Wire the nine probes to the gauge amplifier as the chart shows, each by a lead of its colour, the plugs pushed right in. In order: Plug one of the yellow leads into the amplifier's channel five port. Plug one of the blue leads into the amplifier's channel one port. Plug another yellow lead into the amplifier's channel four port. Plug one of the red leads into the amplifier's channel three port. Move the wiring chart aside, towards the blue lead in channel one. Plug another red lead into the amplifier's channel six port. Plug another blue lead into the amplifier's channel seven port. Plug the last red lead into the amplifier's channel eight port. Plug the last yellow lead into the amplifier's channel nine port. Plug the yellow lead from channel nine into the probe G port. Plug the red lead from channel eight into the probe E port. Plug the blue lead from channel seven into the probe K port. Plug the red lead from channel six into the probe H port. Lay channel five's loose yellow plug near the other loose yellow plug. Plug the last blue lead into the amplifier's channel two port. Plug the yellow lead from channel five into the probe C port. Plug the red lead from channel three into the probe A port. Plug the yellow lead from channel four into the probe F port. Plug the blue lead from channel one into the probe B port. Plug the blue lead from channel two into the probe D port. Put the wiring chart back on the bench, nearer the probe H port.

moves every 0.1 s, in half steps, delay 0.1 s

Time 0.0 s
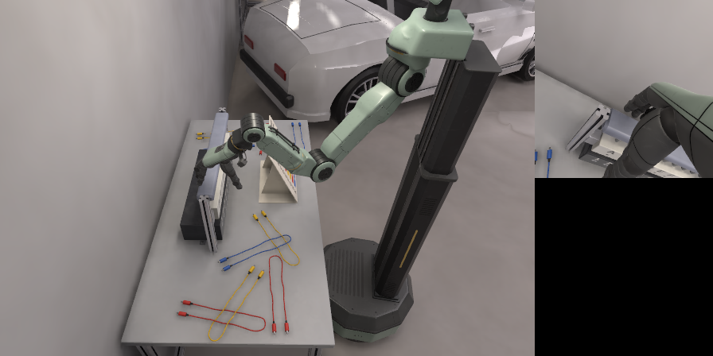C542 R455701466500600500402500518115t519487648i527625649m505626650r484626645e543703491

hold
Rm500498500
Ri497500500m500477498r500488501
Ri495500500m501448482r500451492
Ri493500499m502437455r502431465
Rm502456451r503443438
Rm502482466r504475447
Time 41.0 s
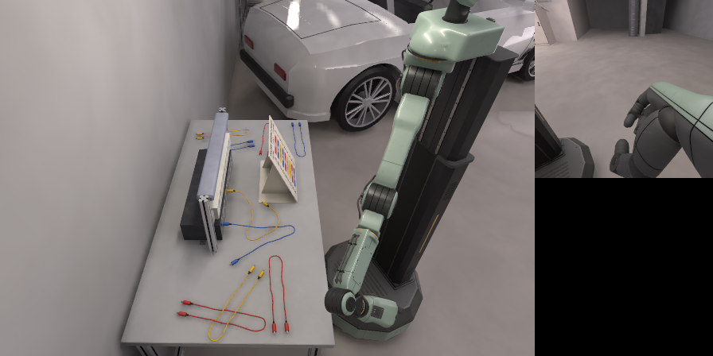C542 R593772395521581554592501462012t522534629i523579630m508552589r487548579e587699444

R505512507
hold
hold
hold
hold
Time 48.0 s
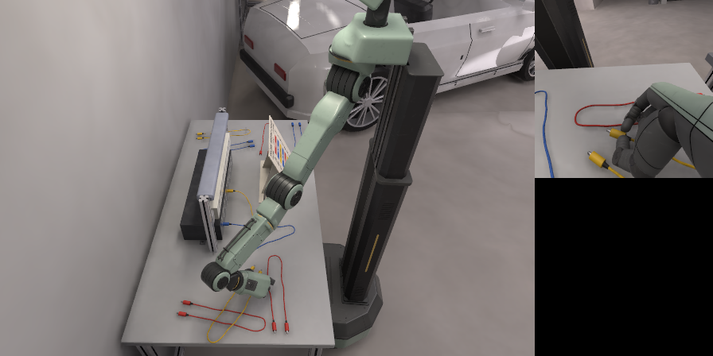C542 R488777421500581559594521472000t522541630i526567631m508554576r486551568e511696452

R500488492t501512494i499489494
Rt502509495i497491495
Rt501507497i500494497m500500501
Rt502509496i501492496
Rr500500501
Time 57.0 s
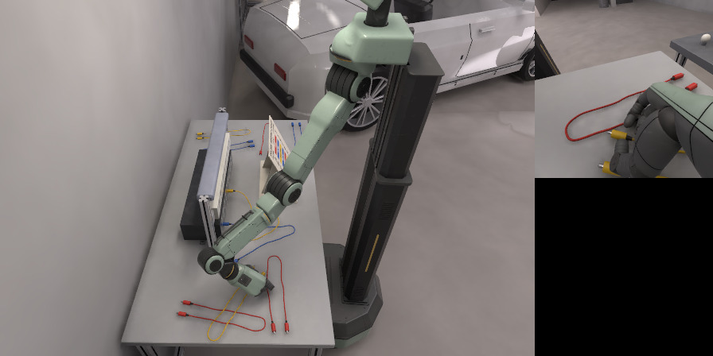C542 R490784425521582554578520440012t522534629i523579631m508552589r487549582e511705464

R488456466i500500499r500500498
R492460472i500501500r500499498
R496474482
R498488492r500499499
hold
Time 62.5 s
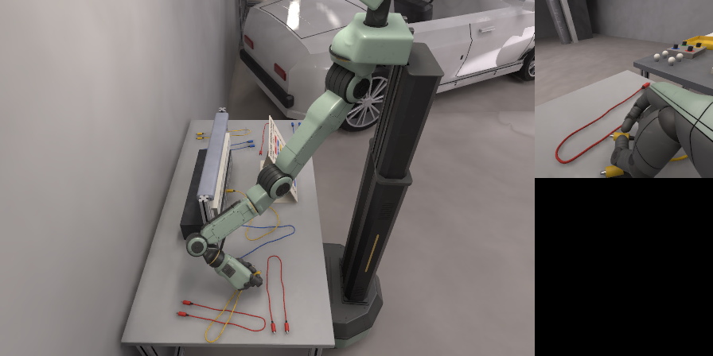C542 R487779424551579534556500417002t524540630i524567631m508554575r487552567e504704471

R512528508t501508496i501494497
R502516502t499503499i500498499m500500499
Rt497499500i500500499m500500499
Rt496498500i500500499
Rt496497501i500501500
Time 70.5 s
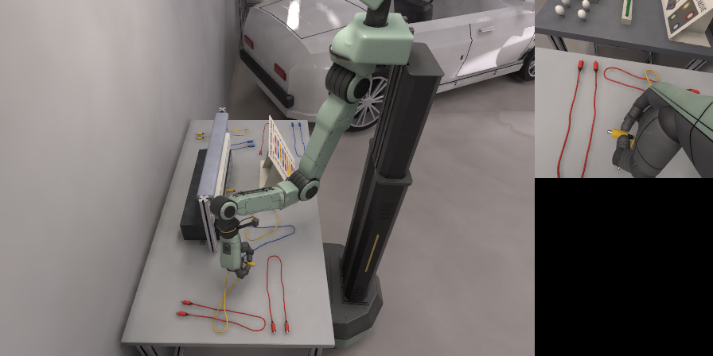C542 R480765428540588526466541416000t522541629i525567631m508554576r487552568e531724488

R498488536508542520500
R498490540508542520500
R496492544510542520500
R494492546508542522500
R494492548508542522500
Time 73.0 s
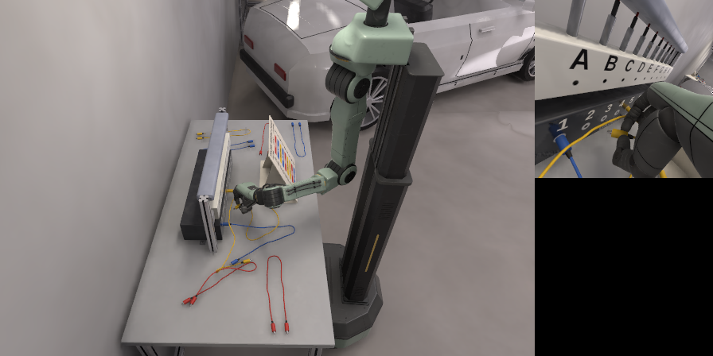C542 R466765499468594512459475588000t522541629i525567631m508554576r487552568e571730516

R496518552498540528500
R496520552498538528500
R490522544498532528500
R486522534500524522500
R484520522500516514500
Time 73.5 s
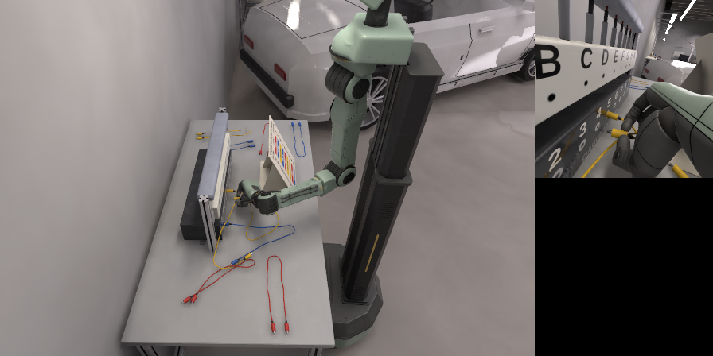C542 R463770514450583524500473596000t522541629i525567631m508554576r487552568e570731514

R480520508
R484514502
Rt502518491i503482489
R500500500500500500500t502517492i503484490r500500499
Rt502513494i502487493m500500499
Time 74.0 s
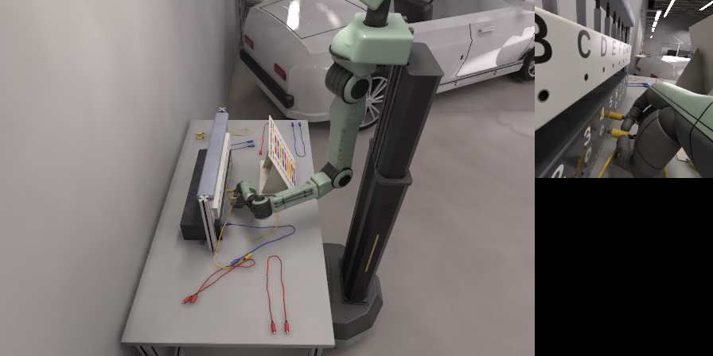C542 R459774517447580528509473596000t522541629i525567631m508554576r487552568e566731512

Rt501509496i501490495
hold
Ri502490494
hold
R500498500
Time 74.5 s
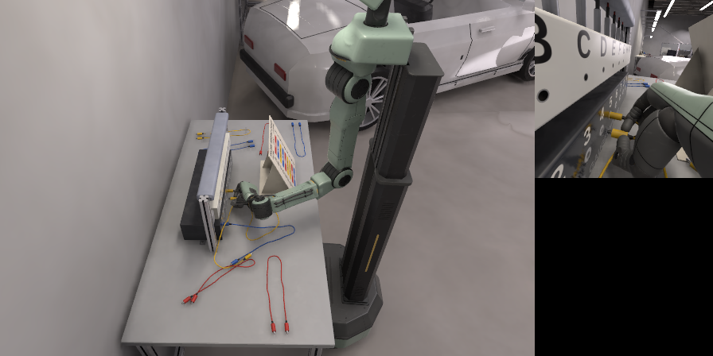C542 R459774517447580528509473596000t522541629i524567632m508554575r487552567e566731512

R498498500500500498500
R496498500502498496500
R494498502502496496500
R494498502
R494500500
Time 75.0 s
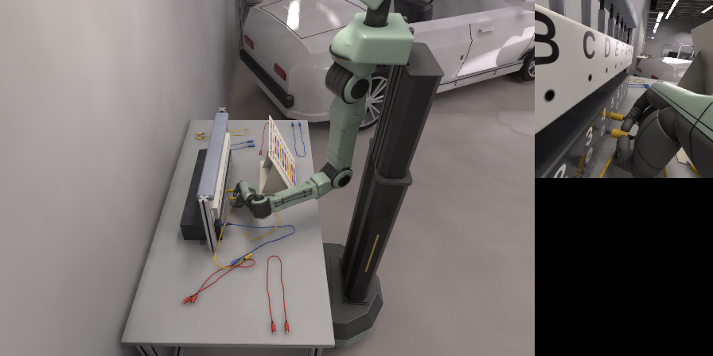C542 R458774517448581528507472596000t522541629i525567631m508554575r487552567e566731512

R494500500
R492500500
R492500500
R494500500
R496500500
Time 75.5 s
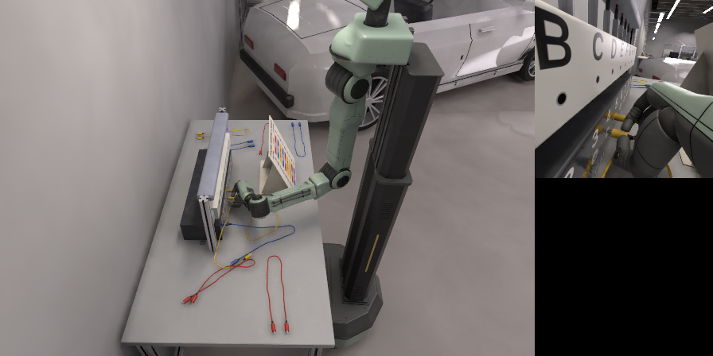C542 R456774517448581528507472596000t522541629i525567631m508554575r487552567e564731511

Rt501511495i502489494m500500501r500500501
Rt502513494i503488493
Rt502515493i503486492
Rt502517491i502484490
Rt503518490i502482488
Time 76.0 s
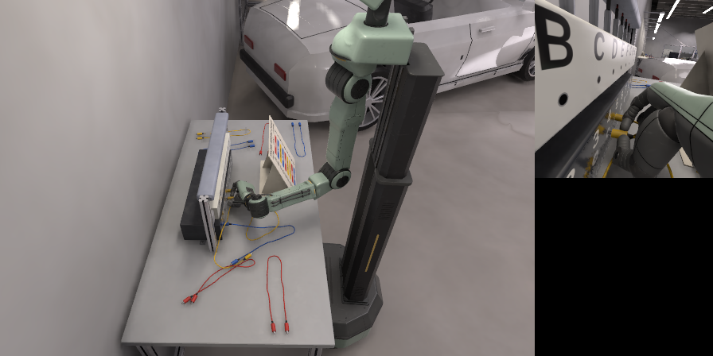C542 R456774517448581528507472596000t522542629i527567632m508554576r487552568e564731511

Rt503517491i502483489
Rt503516492i502484490r500500499
R500502500t503513493i503486491m500500499
R496502498t502511495i502488493
R492502496t502513493i501486491
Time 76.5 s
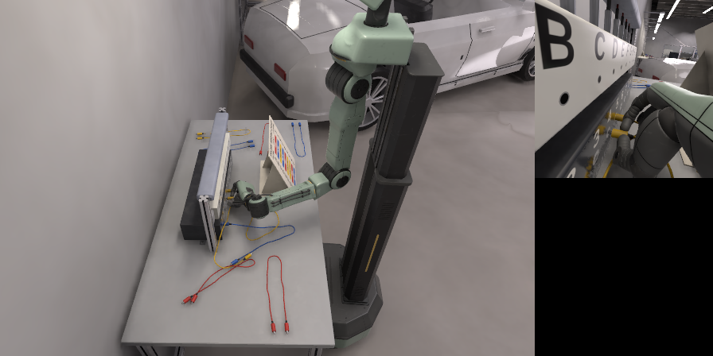C542 R456774517448581528507472596000t522542629i527567632m508554576r487552567e564731511

R488500494t502515492i501484490
R486498494t503516491i502483489m500500501
R484498496t504518490i503481487
R484500498t504519489r500500501
R482500498i504480487
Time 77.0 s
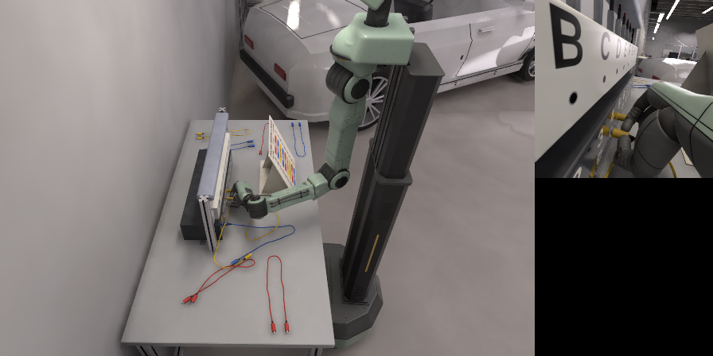C542 R455774517449581528507472596000t521542629i524567632m508554576r487552567e562731510

R482500498
R484500496
hold
R490500496
R498502498
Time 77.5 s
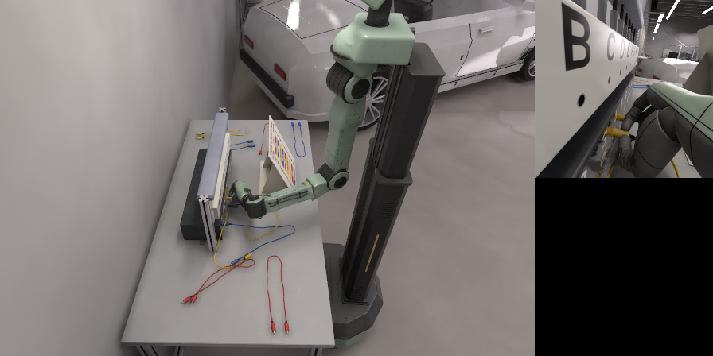C542 R454774517448581528507472596000t520542628i525568632m508554576r487552568e561731509

R502502498
hold
hold
R500502496t503513494i502485491
Rt501504499i501495498
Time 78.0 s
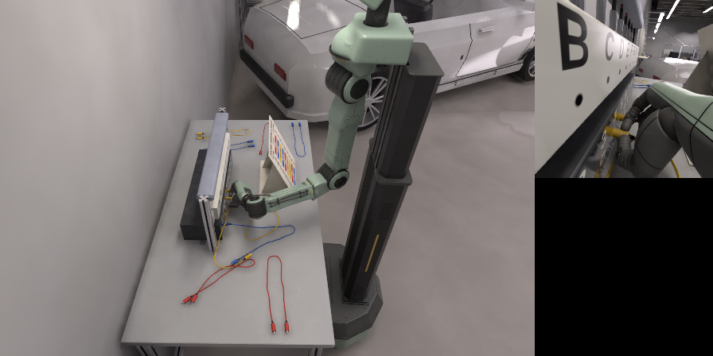C542 R454774517448581528507472596000t521542629i525567632m508554576r487552568e562731510

Rt499500500i499500500
R500500496t499499500i498501500
R508496496t499498500
R518488496i500500499
R528474492498500498500t500496500i500503499
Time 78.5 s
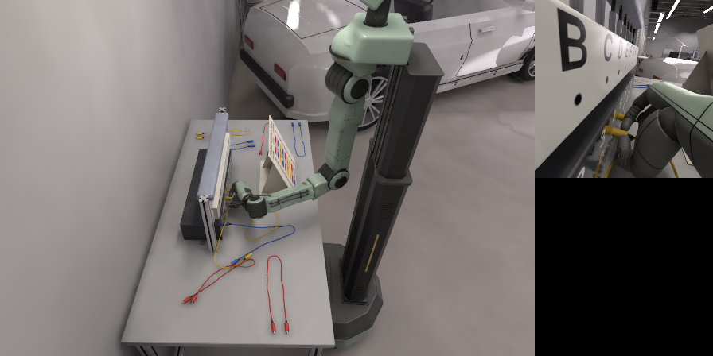C542 R455774516448581528507472596002t521541629i525570633m508554576r487552568e563731510

R530464484494498496500t500499500i499501499m500499502r500499502
R518462462490496494500t501497500i499505499m500499507r500498506
R502462442486496492500t501494500i498506499m500498509r500499506
R489464422484494488500t501493500i499507499m500499509r500499507
R485470412482490486500t501496500m500500506r500499506
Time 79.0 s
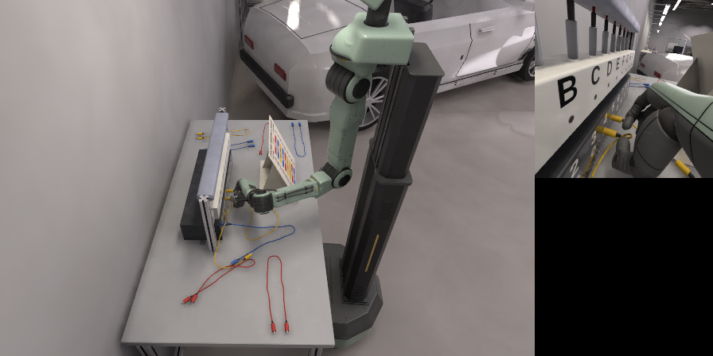C542 R460765508451585520504479598008t521537629i524575631m508552582r487550573e564731511

R485474406480488486500t501500500r500498505
R489480404480488488500m499500502
R495486402480488488500t500501500
R497492402482488488500m500500501
R499498402484488490500
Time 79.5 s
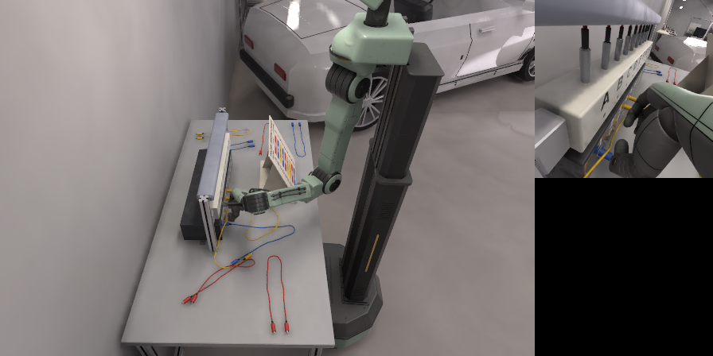C542 R458759481460592500492496600013t522534629i524579631m508552589r487548579e553730502

R501504400486488492500
R501508400488488496500
R497510400490486498500
R493512402492484500500
R489514402494484502500
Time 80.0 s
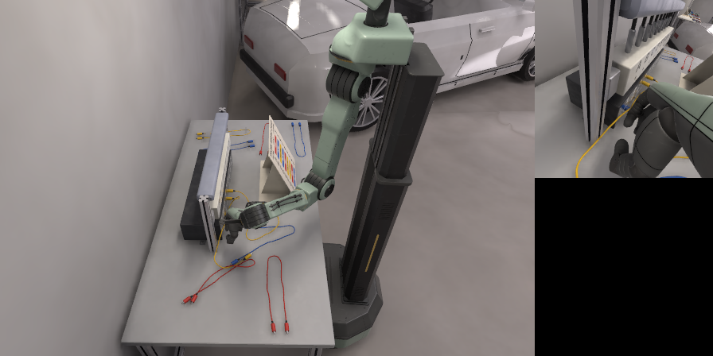C542 R458760453466593486481508598013t522534629i524579631m508552589r487548580e545728492

R483514404496480506500
R475516406496478510500
R461520412494474514500
R445520420494470516500
R435522431496466520500
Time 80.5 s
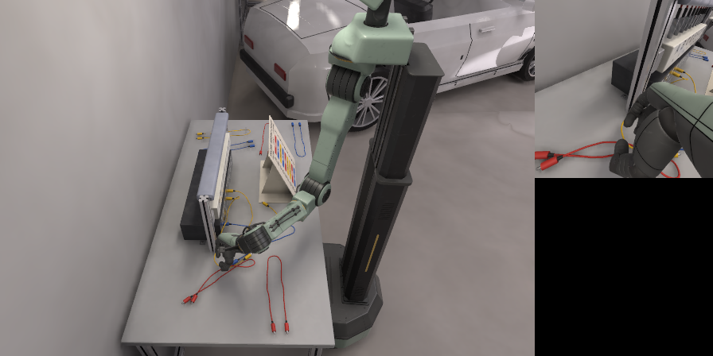C542 R452765427463590476462509592013t522534629i524579631m508552589r487548580e540725481

R429524439498464522500
R436528449498468520500
R446530458498474516500
R464528472498484510500
R482520486
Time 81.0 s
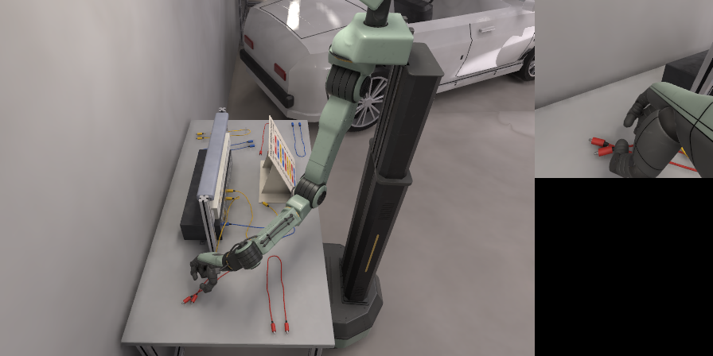C542 R434772410458583464436501577013t522534629i524579631m508552589r487548580e535722476

R494510496
R498502500
R498500500
hold
hold
R490506498
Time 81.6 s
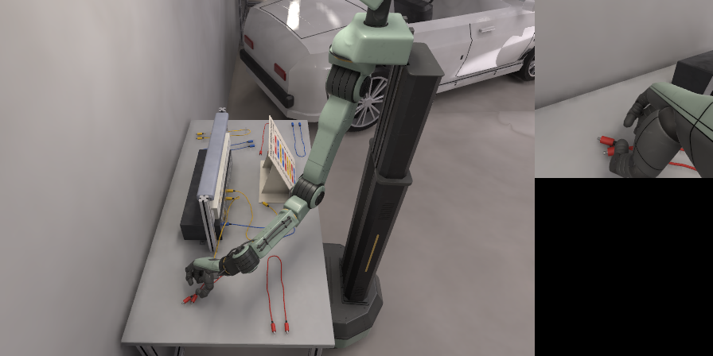C542 R432775408457582462434500575013t522534629i524579631m508552589r487548580e534721475

R478512496500498500500
R466524492500496500500
R462538490500496500500
R474536490
R490526494500498500500t500498500i499502500
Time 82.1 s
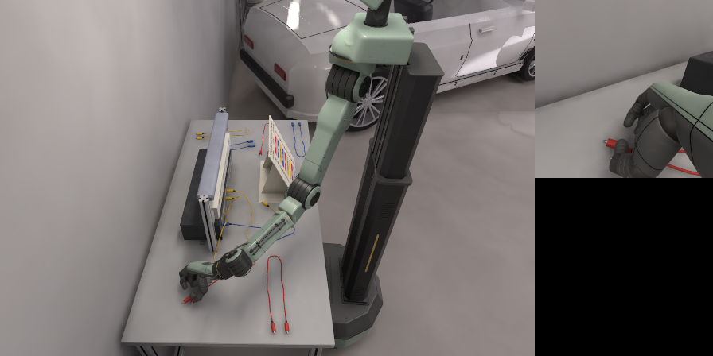C542 R425780406458582461432500574013t522534629i524579631m508552589r487548580e528717471

R498512498t500495500i499505500
Rt499491500i499508499
Rt498488502i499510501
Rt496484508i498510507
Rt494478515i498509511
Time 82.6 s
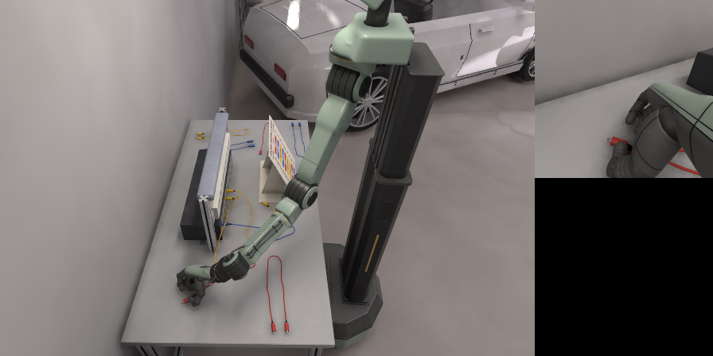C542 R424783405458582460432501573024t524527628i522587631m508552589r487548580e526716470

R502508502t493481513
Rt498487507i499502504
R502510502t495495502i499501502
Rt497498500
Rt494503499
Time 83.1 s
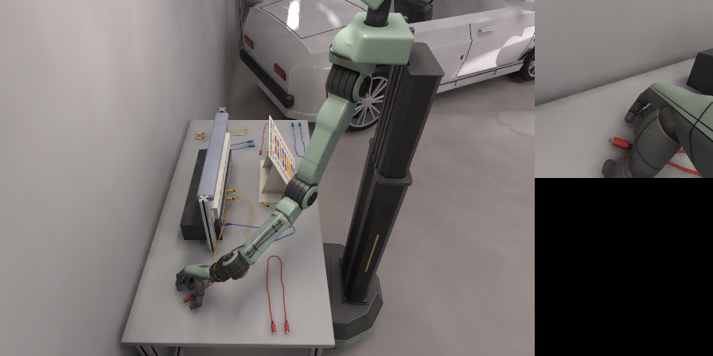C542 R423782405458581460432501573049t523506643i520596642m508552589r487548580e526716470

R502510500t492505498
Rt492506498
R500508502t493507498
R500506504t494506498
Rt495505499
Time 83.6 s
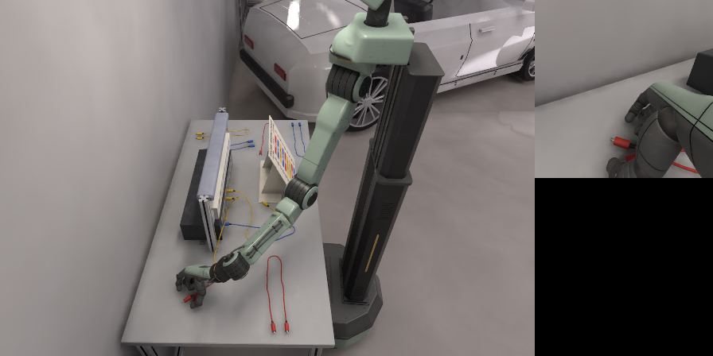C542 R423782405458581460432501573044t518512641i520598643m508552589r487548580e526716470

R502504502t500505496i500499497
R502496504t503507491i501495491
R504486504t505508489i502492488
R510476504t504509493i502491492
R520474506t503509497i502491497
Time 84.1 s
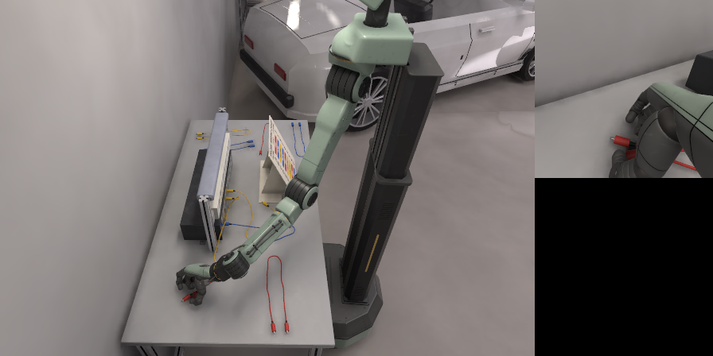C542 R424781405458582460432500573031t520522632i521591634m508552589r487548580e527717471

R526476510t501508499
R528480512i501495500
R524488510t500503500i500496500
R518494506t500499500
Rt500501500i500498500
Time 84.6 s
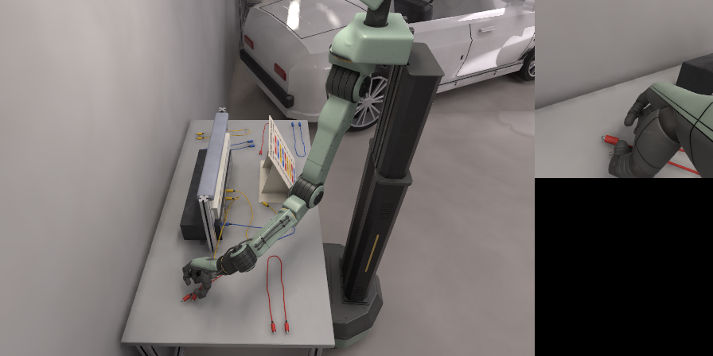C542 R430775408458582461432500573015t522533629i523581631m508552589r487548580e533721476

R502500502t500500499i500496499
Rt501508497i502490496m500500497r500500497
Rt500501500i500501500m499500500r500500501
R500500500i499504501m500500501r500500501
R498502498500504500500
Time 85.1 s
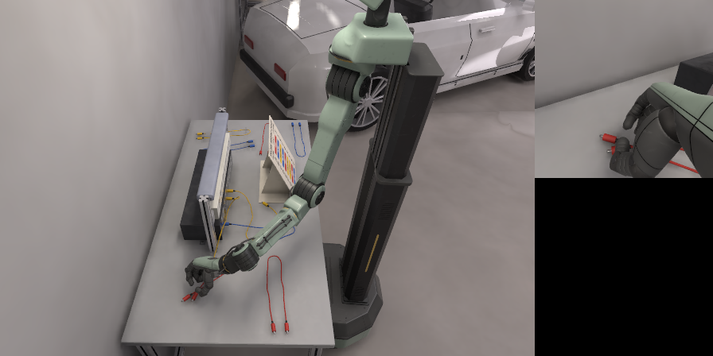C542 R432775408458582461432500573007t523537627i524573629m508552588r487548578e534722476

R496504496498508500500
R492510494494516500500
R488514494492522500500
R484518490490526498500
R482524488490528498500
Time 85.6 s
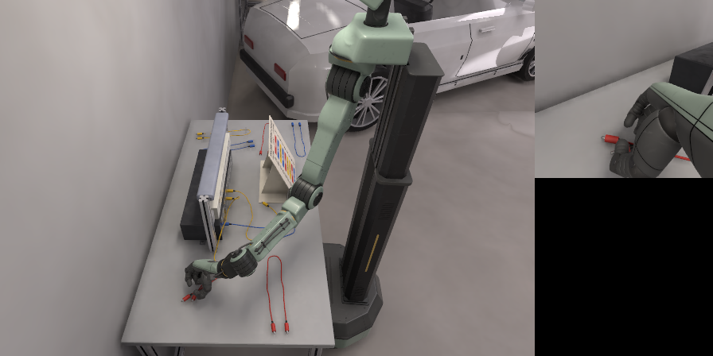C542 R430777407454580463441503580012t522534629i523579630m508552590r487548580e531719472

R482528488492526498500
R484528490494520498500
R488524494496510498500
R494522498498504498500
R498516498
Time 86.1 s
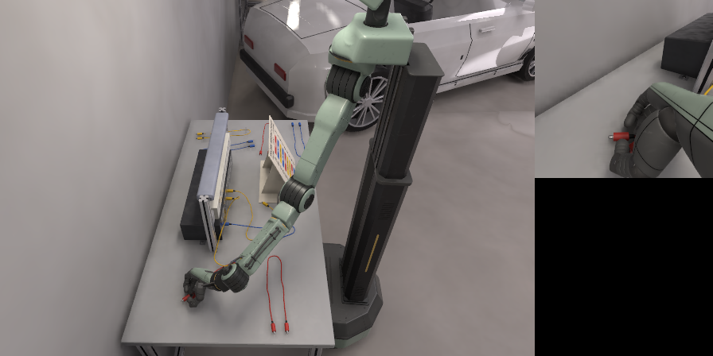C542 R425784405447578467458510590012t522534629i523579630m508552590r487548579e522709460

R500518498t500502500i500499500
Rt500505500i500495500
hold
Ri501495500
Ri501495500
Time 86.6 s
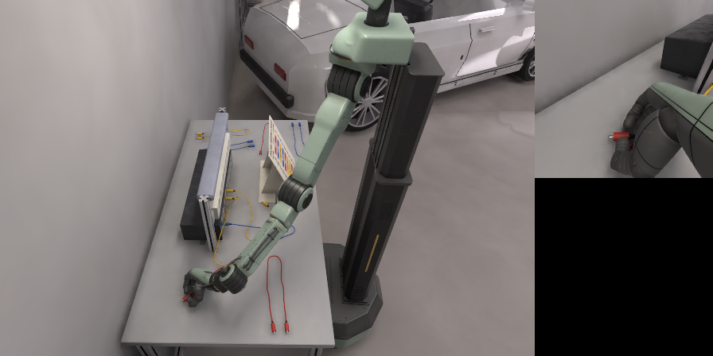C542 R425784405448580468459509591007t522538629i524575630m508552590r486548579e520707458

Rt500501500i501495500
Rt500502500i500495500
Rt500503500i500495500
Rt500499500i500499500
Rt501507497i502493496m500500498r500501499
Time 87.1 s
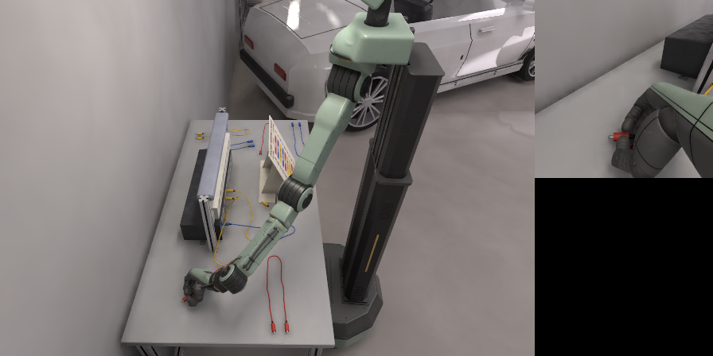C542 R425784405449580468459509591001t522540629i524569631m508552590r486548579e520706458

Rt502515493i503486492m500499496r500500497
Rt503520490i504482489r500500496
Rm500500496
Rt502520489i503481488m500500496r501500497
Rm500500496r501501497
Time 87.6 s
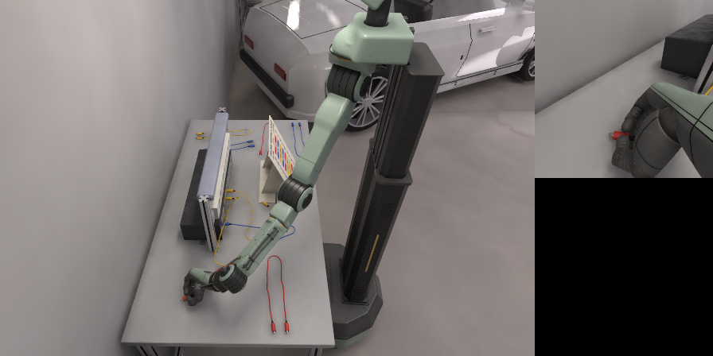C542 R424784405449580468459509591000t523541629i524568631m508552585r486548575e520707458

Rm500500496r501501497
Rm500500496r500501497
hold
Rt502521488m500501497r500501497
R502512498
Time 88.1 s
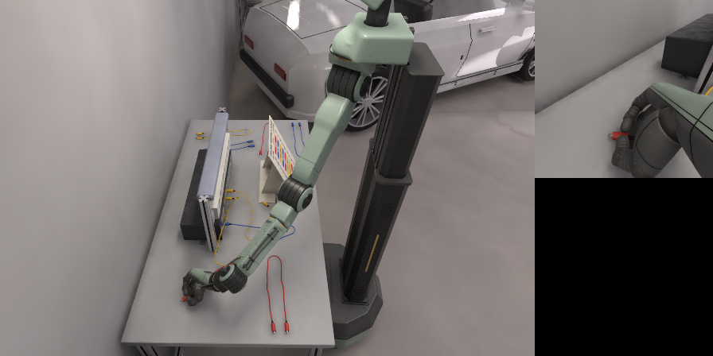C542 R424784405448579468458510590000t523540630i526567631m508552579r486550571e520707458

R502510498m500501498r500501497
R502504498
R502494498
R504476500
R506454504t502519489i502483489m500501499r500501499
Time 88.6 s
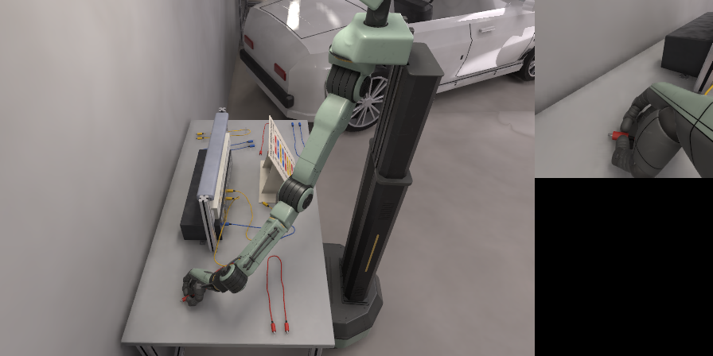C542 R424784405448579467459510590000t523541630i526567631m508553576r486551568e521708459

R510444508t501517491i501485492
R512448508t502519490i502483491
R508462504t502520489i502482489
R504478502t503521488i501481487
R502492502t504519489i503482488
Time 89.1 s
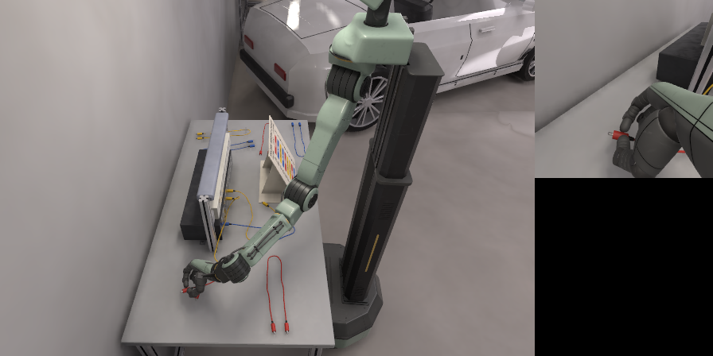C542 R427771406448578467459511590000t521541630i526567632m508554575r486552567e526713465

Rt504515492i503486491
Rt503511494i502490494m500501499r500501499
hold
Rm500500501r500500501
Rr500499501
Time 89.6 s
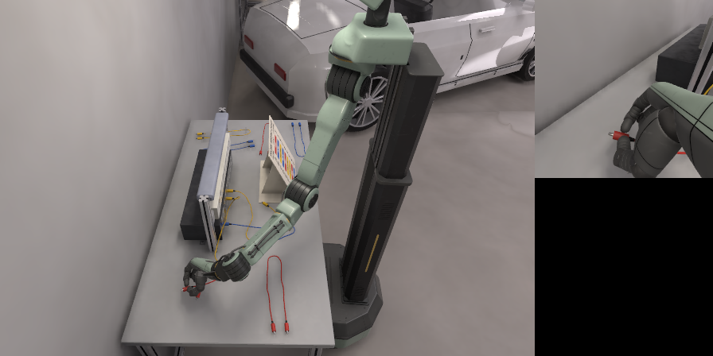C542 R427770406448578467459511590001t521541630i525567632m508555574r486553566e526714465

hold
hold
hold
hold
hold
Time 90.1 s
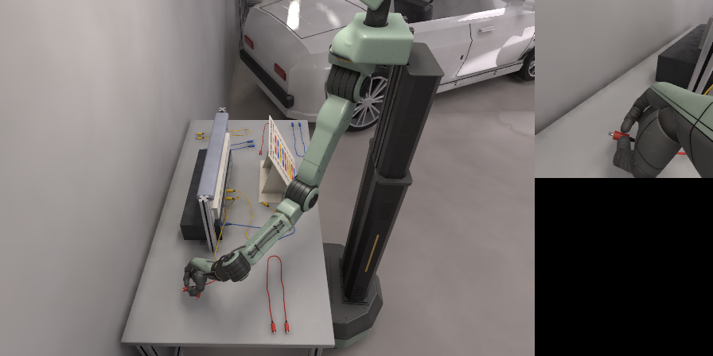C542 R427770406448578467459511590001t521541630i525567632m508554576r486552567e526714465

hold
hold
hold
hold
hold
